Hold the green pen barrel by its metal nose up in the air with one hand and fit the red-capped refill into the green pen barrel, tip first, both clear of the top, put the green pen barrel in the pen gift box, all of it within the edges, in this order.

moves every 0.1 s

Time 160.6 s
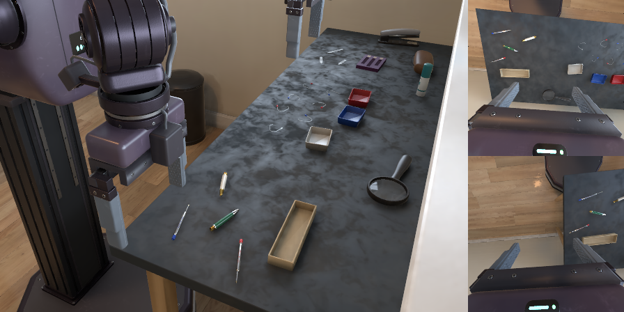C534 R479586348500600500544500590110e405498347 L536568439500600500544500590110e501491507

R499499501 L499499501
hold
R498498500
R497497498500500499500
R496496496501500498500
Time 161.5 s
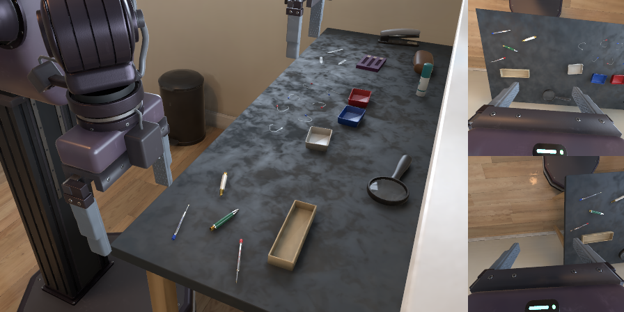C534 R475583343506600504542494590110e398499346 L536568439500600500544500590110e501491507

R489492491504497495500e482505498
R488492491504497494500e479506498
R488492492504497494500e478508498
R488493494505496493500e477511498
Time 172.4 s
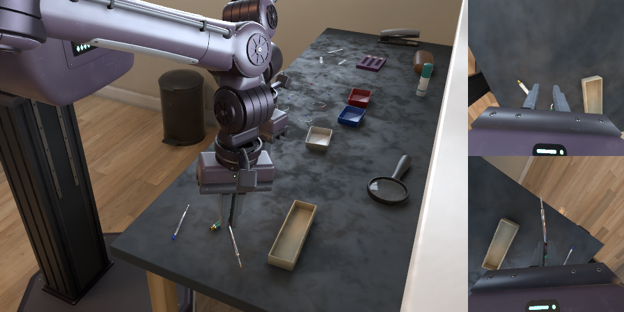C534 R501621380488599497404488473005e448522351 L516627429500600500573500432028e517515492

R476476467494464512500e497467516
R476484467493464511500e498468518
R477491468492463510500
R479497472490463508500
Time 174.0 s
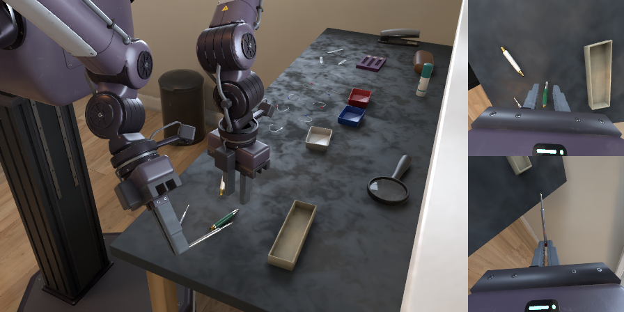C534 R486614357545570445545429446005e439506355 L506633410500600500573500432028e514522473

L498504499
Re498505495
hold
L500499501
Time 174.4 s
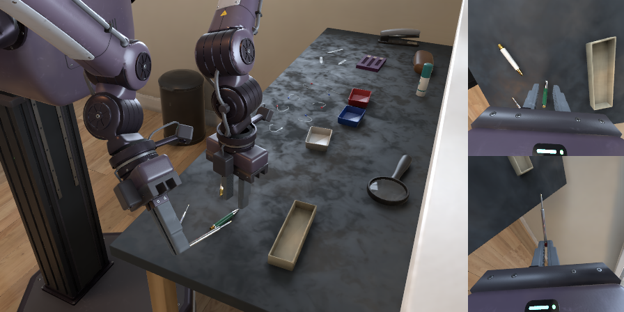C534 R486614358546570445546428447005e438507353 L505634409500600500573500432028e513523472

hold
hold
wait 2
L500499502
hold
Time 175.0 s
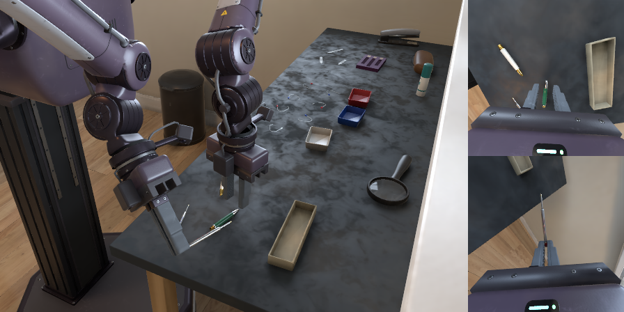C534 R486614358546570445546428447005e438507353 L506634409500600500573500432028e514523472

hold
hold
L499501501
L499504501
L499509501
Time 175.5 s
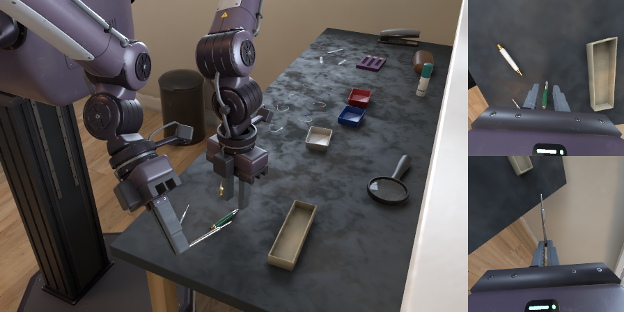C534 R486614358546570445546428447005e438507353 L506635409500600500573500432028e514523472

L499512500
L499513500
L500512501500500499500
L500508501
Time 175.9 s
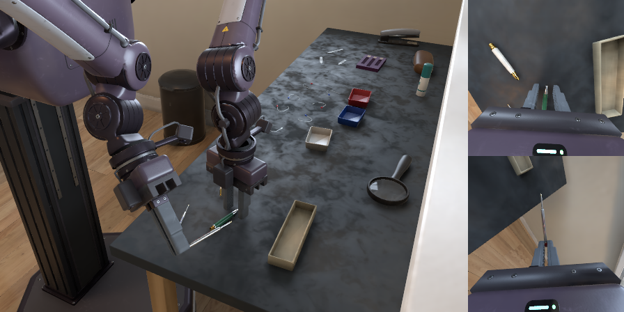C534 R486614358546570445546428447005e438507353 L505641409500600500573500432028e514527470

L500503501500500500500
hold
hold
L499499501500500500480
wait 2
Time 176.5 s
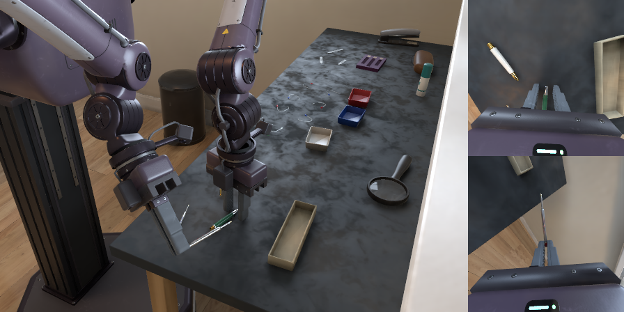C534 R486614358546570445546428447005e438507353 L505642409500600500573500432028e514528469

hold
hold
hold
L500500501500500500497
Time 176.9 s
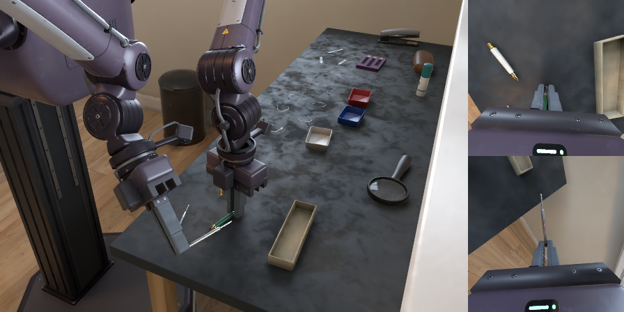C534 R486614358546570445546428447005e438507353 L505642409500600500573500432008e514528469

hold
hold
L500497502e499496500
L500492502
R501499503 L500481501
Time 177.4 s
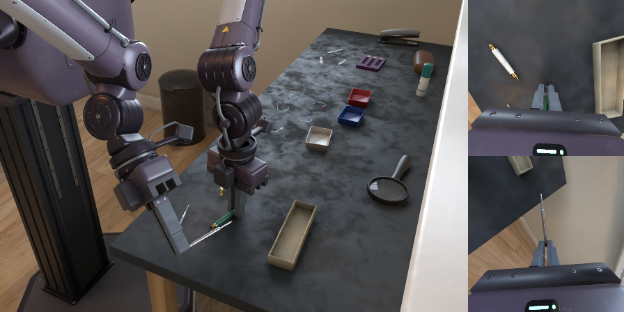C534 R486614358546570445546428447005e439507353 L506640409500600500573500432008e514526470

R503499505500498499500 L502470501501499501500
R509499511500494499500e498507493 L509462501502498503500
R516500518500490500500e497514487 L517460501504496505500
R523502524500486500500e499521485 L526467501506494507500
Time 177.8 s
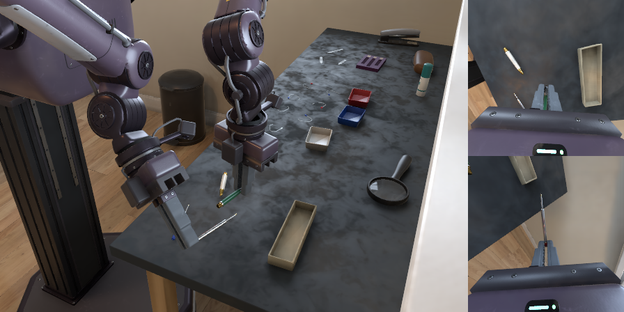C534 R490614362551570449550428451005e439510351 L510625409496600504575505435008e512519473

R526504527500485500500e500525485 L532477501508493509500
R522507523500489499500e504525489 L531489502507494509500
R515508517500493499500e508518497 L525496502506495507500
R508506513 L515498502504497504500
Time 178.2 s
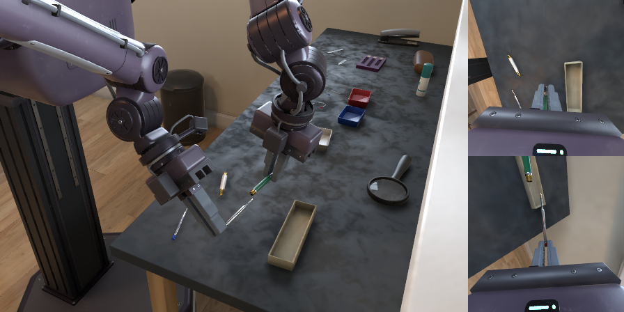C534 R500617371559569458557428460005e441519347 L523619409483598513579522443008e510520467

R504503510 L506499501501498502500
R502501507
hold
L500499501
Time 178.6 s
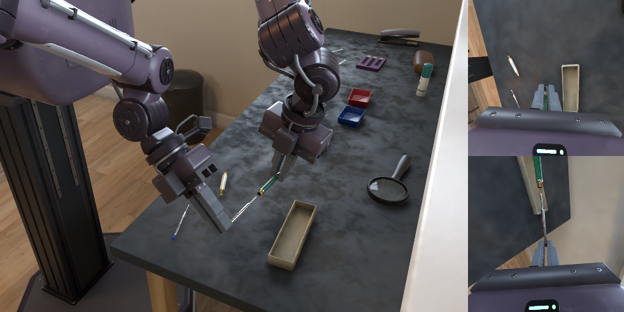C534 R501618374559569459557428461005e444521349 L525619409481597514580524445008e509521466

L500499501
hold
hold
R500498502
hold
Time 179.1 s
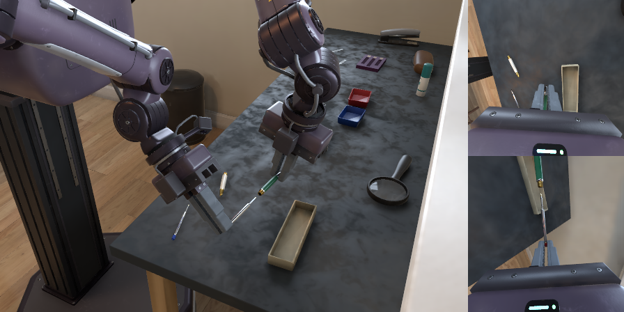C534 R501618373559569459557428460005e444520349 L525619409481597514580524445008e509521466

R501499503
R502499504499500501500
R503499507
R504499510
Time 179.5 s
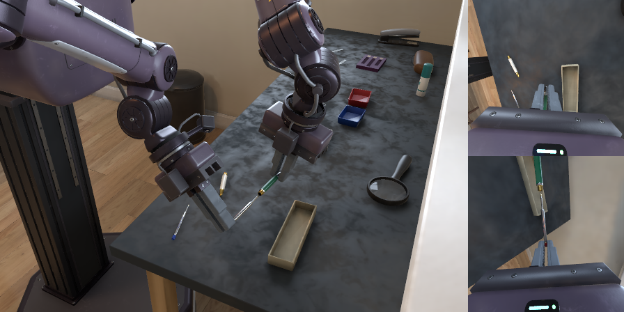C534 R502618375559570458558428461005e446520350 L525619409481597514580524445008e509521466

R506499511
R507499511
R506499512
R506499512
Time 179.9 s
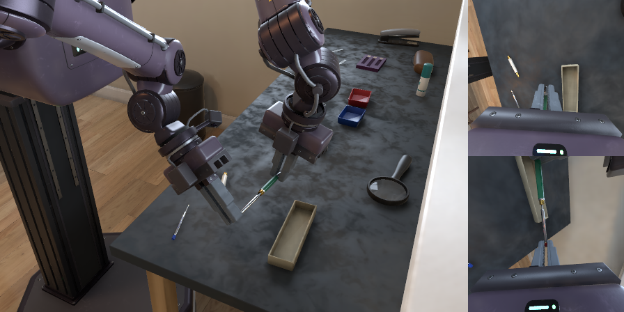C534 R505618379559570459558428461005e451521354 L525619409481597514580524445008e509521466

R506499511
R506499512
R506499512
R506499511
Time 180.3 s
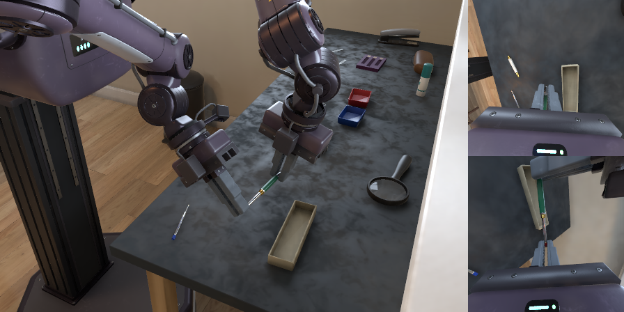C534 R508618384559570458558428461005e455522359 L525619409481597514580524445008e509521466

R506499511e507497509
R506499511e508495513
R506499512e508495514
R506499512e507496513
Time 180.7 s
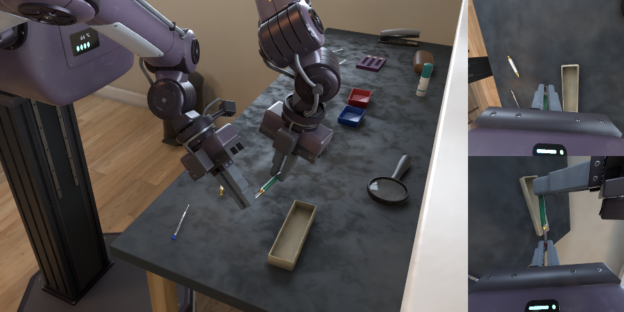C534 R511618388559570458558428461005e459520365 L525619409481597514580524445008e509521466

R506499510e506498510
R505499509e505500507
R503500506
R501500504
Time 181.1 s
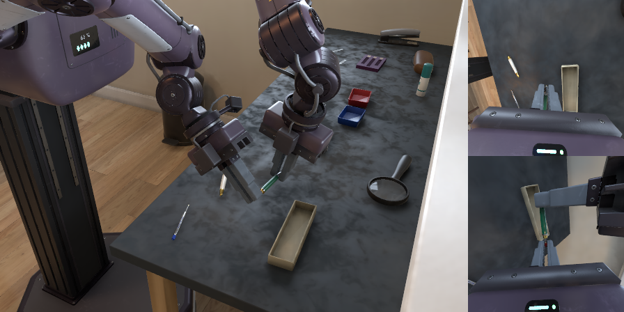C534 R514618392558570458558428461005e461520369 L525619410481597514580524445008e509521466

hold
R500499503501499499500
hold
hold
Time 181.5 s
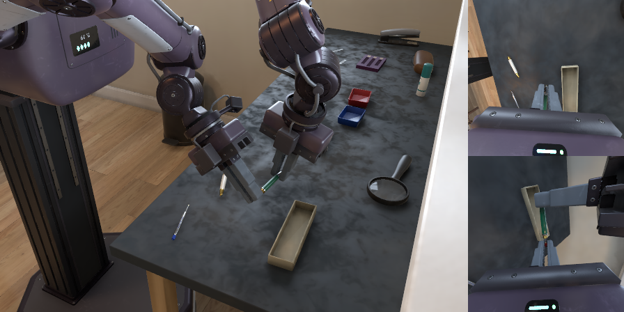C534 R514618392559569458557428461005e461520369 L525619410481597514580524445008e509521466

R499499501
R499499500500500500518
hold
R499499501
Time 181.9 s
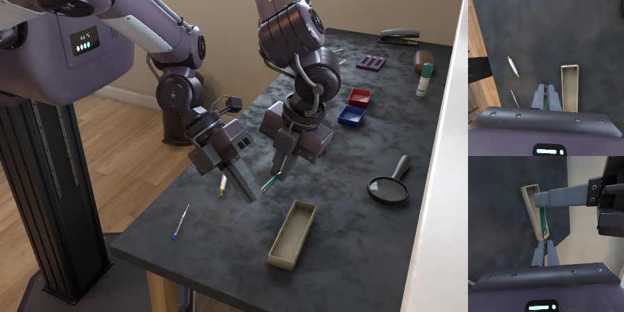C534 R514618392559570458558428461005e461520369 L525619410481597514580524445008e509521466

hold
hold
hold
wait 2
R498499500
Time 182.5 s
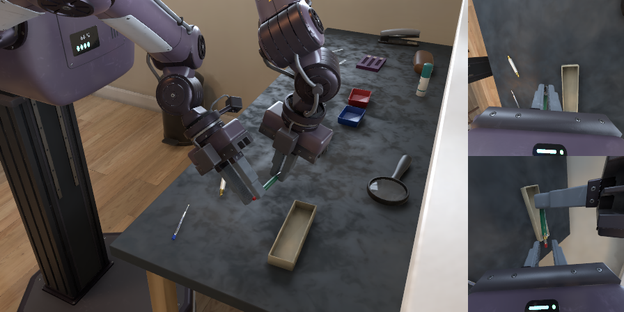C534 R514618392559570459558428461023e461520368 L525619409481597514580524445008e509521466

R497499498
R494499494
R492499490 L499500501498500502500
R490499486 L499500501494498505500
